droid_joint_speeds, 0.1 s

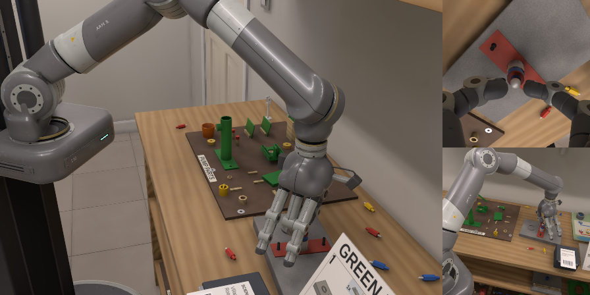R joints -26 51 -42 82 16 72 63, 700 -1 87, 0 -1 -100, -26 -97 1, 18, tips 0 -22 158, 30 119 162, 0 19 160, -30 119 162. Torso joints 741. Camera 818 -793 675, -31 83 -46, 94 35 0

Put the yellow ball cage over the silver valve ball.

[-0.15, -0.25, 0.03, 0.27, -0.12, -0.10, -0.21, 0.88, 0.000, 0.000, 0.000, 0.000, 0.000, 0.000, 0.000, 0.000, 0.000, 0.000, 0.000, 0.000, 0.000]
